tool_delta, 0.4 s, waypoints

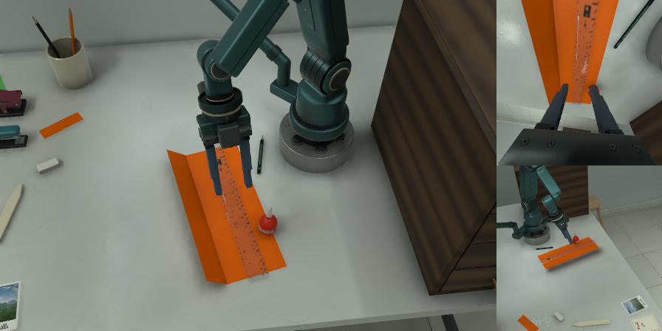R -34 721 537, 9 95 -30, 95 0 30, 43. Camera 799, -1 78 62, 100 1 0

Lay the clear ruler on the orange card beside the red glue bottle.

R487500455500500500500
